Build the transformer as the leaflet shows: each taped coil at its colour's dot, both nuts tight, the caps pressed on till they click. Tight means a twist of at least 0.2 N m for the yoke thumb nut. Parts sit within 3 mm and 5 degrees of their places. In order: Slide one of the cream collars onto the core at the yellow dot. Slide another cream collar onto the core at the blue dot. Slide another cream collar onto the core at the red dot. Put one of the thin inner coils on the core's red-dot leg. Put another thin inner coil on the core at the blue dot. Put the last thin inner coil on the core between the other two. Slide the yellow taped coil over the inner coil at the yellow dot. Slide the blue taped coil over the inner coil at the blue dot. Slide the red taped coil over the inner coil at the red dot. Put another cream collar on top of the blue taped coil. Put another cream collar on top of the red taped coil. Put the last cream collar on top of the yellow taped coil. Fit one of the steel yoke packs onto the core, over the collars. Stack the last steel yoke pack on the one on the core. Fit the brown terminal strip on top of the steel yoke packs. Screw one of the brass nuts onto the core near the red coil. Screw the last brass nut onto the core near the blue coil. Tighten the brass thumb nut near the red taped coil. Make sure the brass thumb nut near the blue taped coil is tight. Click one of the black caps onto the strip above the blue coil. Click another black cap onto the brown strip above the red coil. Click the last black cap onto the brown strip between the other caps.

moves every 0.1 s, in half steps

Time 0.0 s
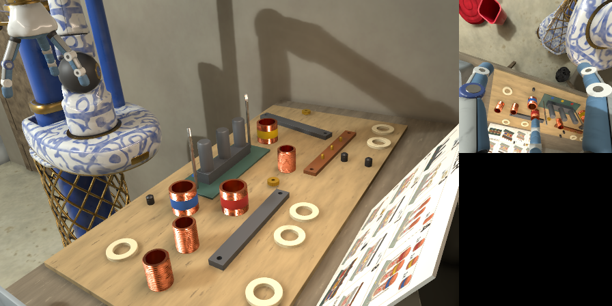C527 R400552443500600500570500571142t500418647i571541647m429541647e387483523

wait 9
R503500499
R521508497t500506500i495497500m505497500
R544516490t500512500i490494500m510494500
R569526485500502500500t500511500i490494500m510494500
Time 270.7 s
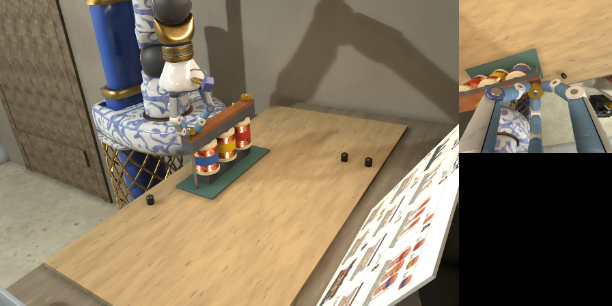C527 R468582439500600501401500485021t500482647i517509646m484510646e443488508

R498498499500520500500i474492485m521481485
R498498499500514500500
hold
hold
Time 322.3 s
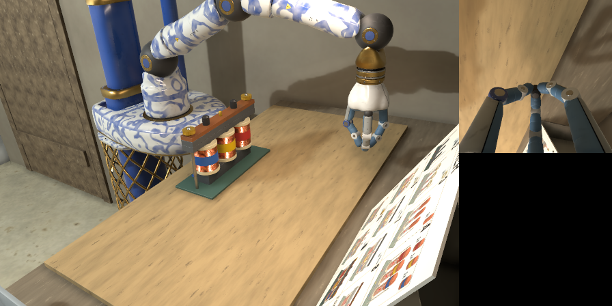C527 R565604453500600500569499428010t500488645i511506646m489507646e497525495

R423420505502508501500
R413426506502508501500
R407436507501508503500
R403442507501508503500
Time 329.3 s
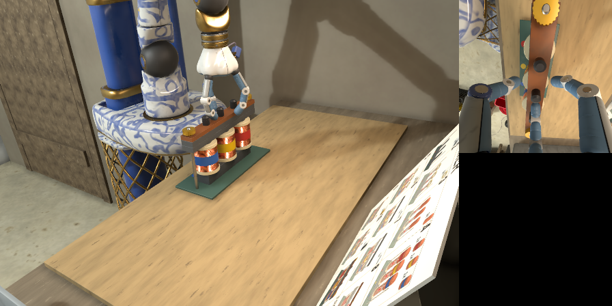C527 R485583463499600499551499414055t500463646i532519647m472517645e447484525

Rm478512503
R495502492m478512503
R495486492m477512503
R493464496
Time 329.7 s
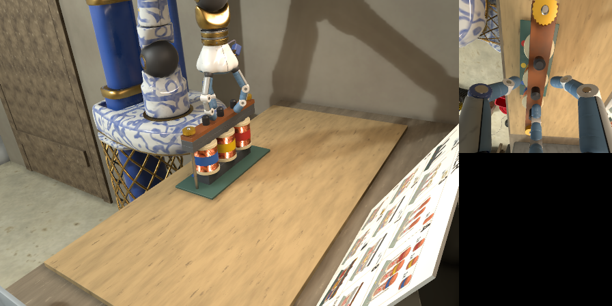C527 R485581463499600499551500414061t500464646i531518646m465523648e446484525

R486436503m482507501
R477416514m487504500
R472412525m505496499
R469420530m516492499
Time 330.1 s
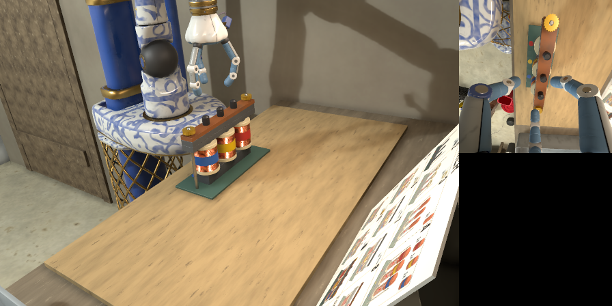C527 R480564466500600499551499414067t500464646i531518646m455525648e441483534

R471438527m516492498
R478458519m511495499
R489480510m505497499
hold
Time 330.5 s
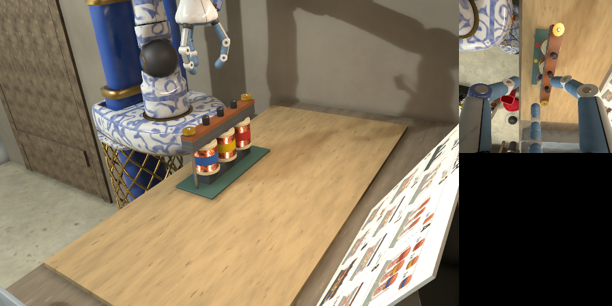C527 R476557470500600499551500414057t500464646i531518646m468518647e437483540

R500498500
hold
hold
hold
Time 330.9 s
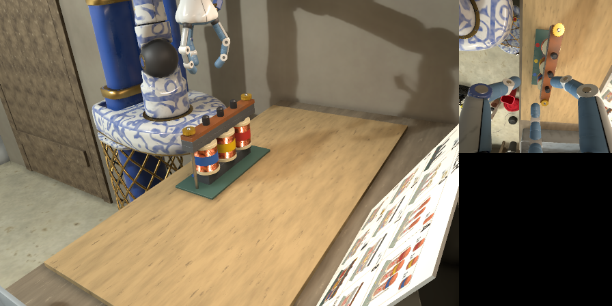C527 R476556470500600500551500414057t500464646i531518646m468518646e437483540

hold
hold
hold
hold
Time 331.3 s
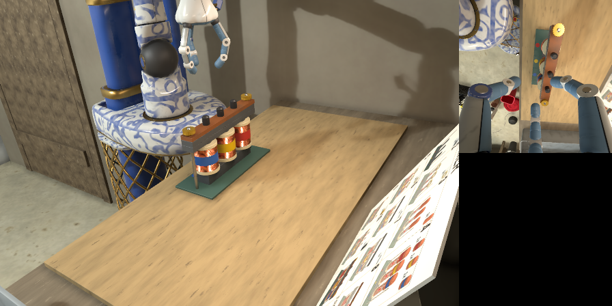C527 R476556470500600500551500414057t500464646i531518646m468518646e437483540

hold
hold
hold
hold
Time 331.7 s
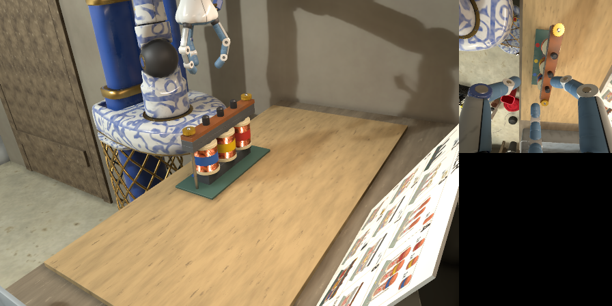C527 R476556470500600500551500414057t500464646i531518646m468518646e437483540

done
